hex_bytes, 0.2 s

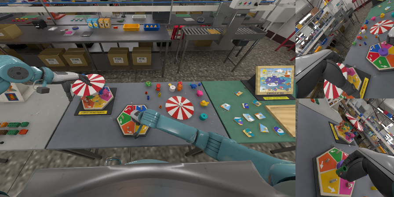R -66 577 256, 0 100 0, -64 0 77, 12, tips 15 35 124, 21 63 125, 4 61 125. L -345 377 338, 0 100 0, -47 0 -88, 96, tips 15 12 123, 21 -106 124, 4 -106 125. Base. Camera 700, 0 79 61, 100 0 0

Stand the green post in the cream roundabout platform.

8CDA427D8800800800FFF8018177F37FA7ED7F6800800800800800800800800800000800800800800800800800800800800800800
